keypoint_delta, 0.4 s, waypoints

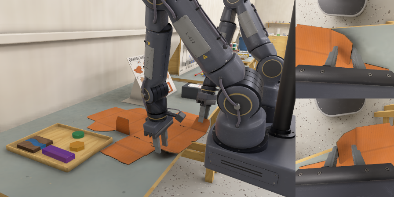R 261 420 1076, -14 97 -18, -60 -23 -77, 33. L 59 424 816, 14 97 18, -60 23 -77, 33. Base. Camera 462, 1 29 96, 100 -2 0

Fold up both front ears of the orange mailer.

R483475478496499494501500501 L519471524505500504499501497 B500500500
